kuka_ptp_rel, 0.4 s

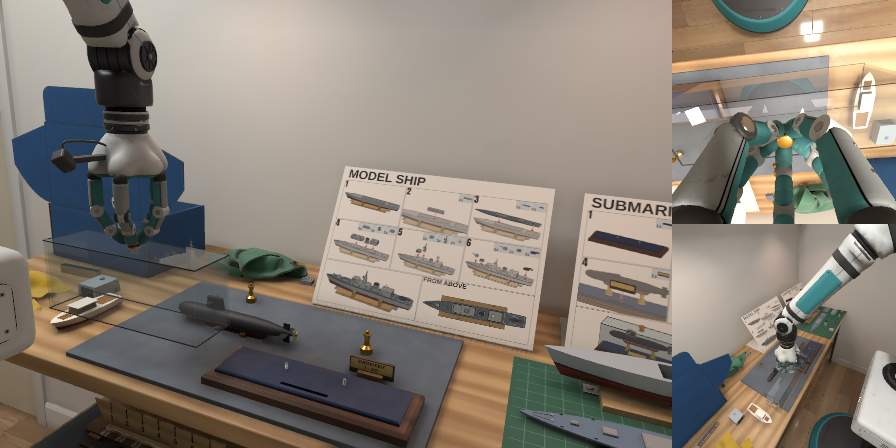R joints -17 14 126 0 40 -17, 454 123 201, 0 0 -100, 83 56 0, 11, tips 0 -13 145, 13 -4 146, 9 12 146, -8 11 146, -12 -4 146. Torso joints 757. Camera -43 -455 421, 87 43 -26, 45 -89 5

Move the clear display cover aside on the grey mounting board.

PTP_REL {A1 -1.29, A2 5.00, A3 1.42, A4 0.03, A5 -6.45, A6 1.25}
GRIP(17.2)
